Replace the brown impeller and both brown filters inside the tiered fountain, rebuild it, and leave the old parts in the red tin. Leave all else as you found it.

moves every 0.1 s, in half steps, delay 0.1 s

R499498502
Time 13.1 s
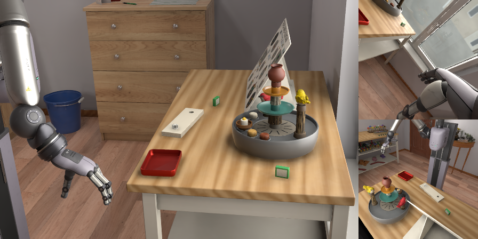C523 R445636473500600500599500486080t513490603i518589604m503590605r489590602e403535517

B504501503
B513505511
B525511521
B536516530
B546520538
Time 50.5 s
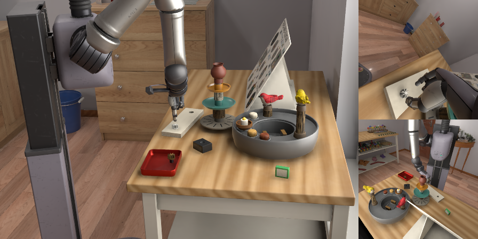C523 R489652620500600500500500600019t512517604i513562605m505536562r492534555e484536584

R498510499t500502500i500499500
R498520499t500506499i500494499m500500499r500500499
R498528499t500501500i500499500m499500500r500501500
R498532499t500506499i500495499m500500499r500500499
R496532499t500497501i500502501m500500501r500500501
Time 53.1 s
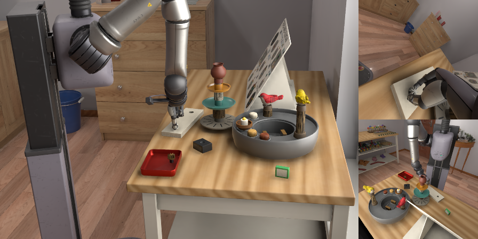C523 R489660620500600500500500600008t513524604i513553605m505537556r492534551e490543587

R499474502t501505499i500496499m500500498r500501498
R499470502m500501499
R497468501m500501500
R497474501r500501500
R497484501
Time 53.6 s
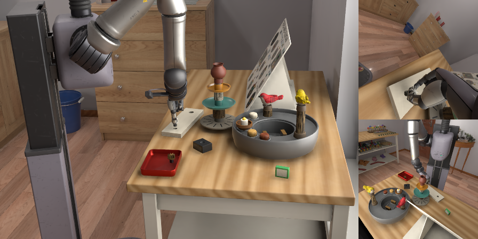C523 R489655619500600500500500600009t513524605i513555605m505537554r492535549e487539585

hold
hold
hold
R508498490500498500500
R515496478
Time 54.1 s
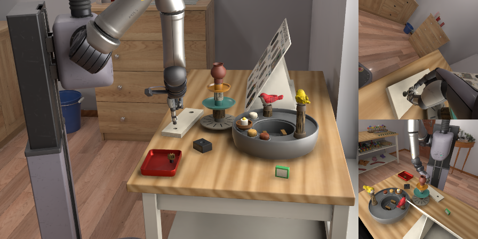C523 R489653619500600500500500600009t513524605i513555605m505538554r492535549e485537584

R532492457499496502500
R545490436497494501500
R556488419497492501500
R562486406497490501500
R564486401497490503500
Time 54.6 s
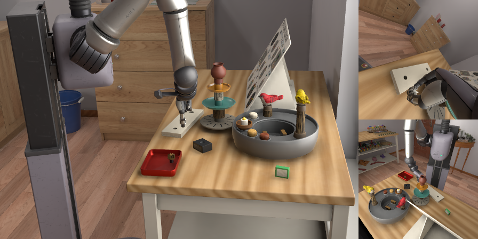C523 R496652610500600500496500600009t513524605i513555605m505538554r492535549e485536580

R564486401497488503500
R557492411497490503500
R550498425497492501500
R533512451
R517522474
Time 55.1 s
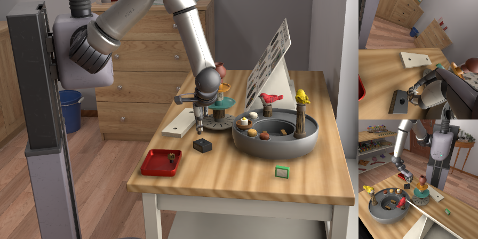C523 R508650590498600499489501599009t513524605i513554605m505538554r492535549e487539580

R505522493
R500512500
hold
hold
R497504501
R496508499
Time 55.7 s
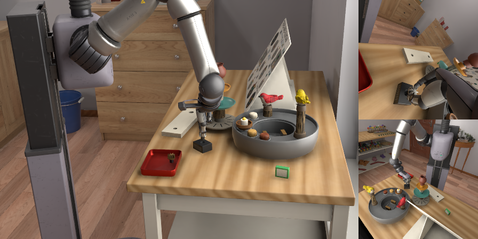C523 R511653587498600498488502599009t513524605i513554605m505538554r492535549e490542578

R496512499
R498512499
R497512501
R499510502
R499508502
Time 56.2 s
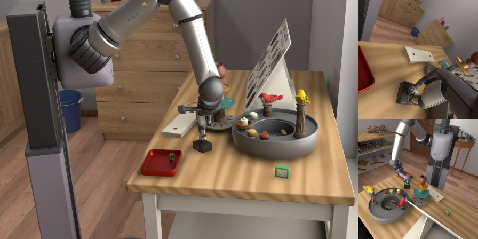C523 R510656586498600498488502599009t513524604i513555605m505538554r492535549e491544577

Rt500506498i501493498m500500501
Rt500507498i501492498m500499500
Rt500508498i502490498m500500499r500500499
Rt500509497i502489497
Rt500511497i502488496r500501499
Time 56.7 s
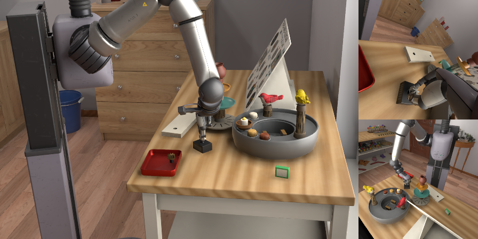C523 R510656587498600498488502599008t513525604i513555605m506537554r492535549e491545577

R498504499i501487496r500501499
R498506499m500500499e503504493
R498510499e506508491
R500514500e507510492
R500516500e509512495
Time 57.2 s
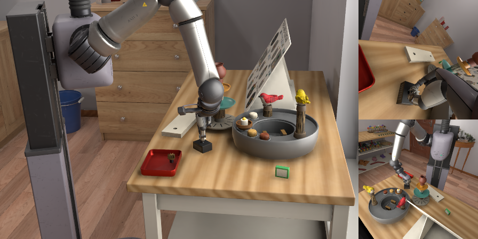C523 R510657587498600498488502599008t513525604i513554605m506537553r492536547e491545577

R500516500e509514495
R499514502t501509498i502491498e506512496
R499510502t501507498i501493498e505510498
R499510502t501508498i501492497e505510498
R499498502t501509497i501491497
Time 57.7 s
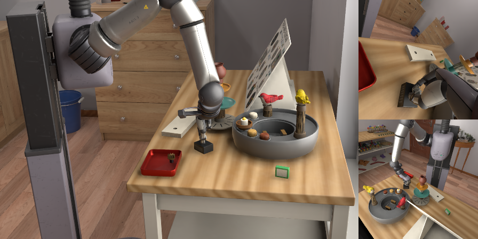C523 R510659587498600498489502599005t513527604i513552605m506537553r492536547e493546576

R500498500t501510497
hold
hold
hold
hold
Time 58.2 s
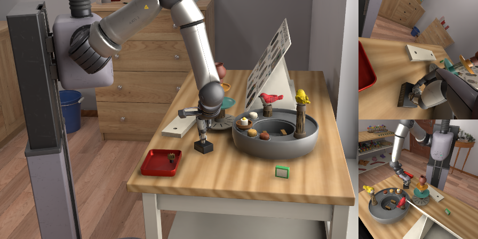C523 R510659587498600498488502599005t513527603i513552605m506537553r492536547e492546576

R498498499504500500500t501505499i501494499
R498498499513500501500t501503500i500497500m500500501
R499498497521500502500m500500502r500499501
R498498495527500502500
R499498493530500501500i501495498m500500502r500499502
R499498493532500502500i501494498
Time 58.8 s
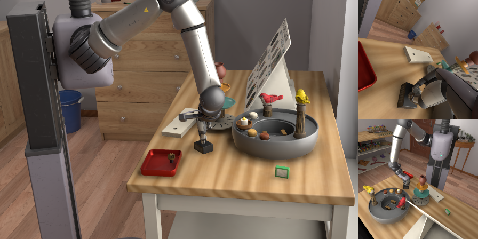C523 R510659586498600506488494599006t513526604i513553606m506537554r492536548e493548571

R499500493532500502500t501505499i501493498
R500502496530500501500t501506498i501492498m500500499r500501499
R500502496526500500500t501507498i501491497
R499502497522500500500t501508498i502489497m500501498r500501498
Rt501509497i502488496
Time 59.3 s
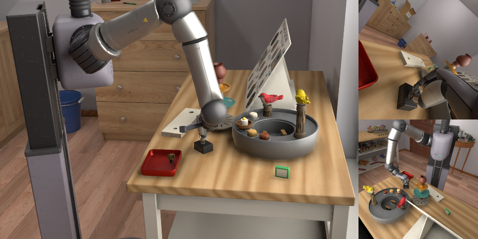C523 R510658585497596529488471595005t513527604i513553605m506537554r492536548e494554562

hold
hold
hold
R499500504
R499496504502500501500
R499496504507500499500
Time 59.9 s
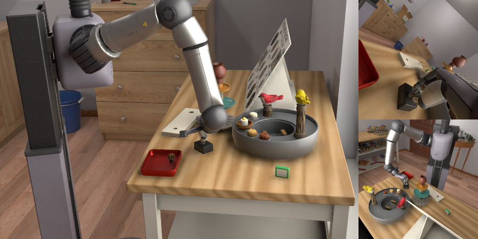C523 R510658585496594535488465593005t513528603i513552605m506538553r492536547e494556559

R499496504514500497500t501507498i502491497
Rt500503500i500495499
Rt500502500i500496499m500499501r500499501
hold
Rm500499502r500499502
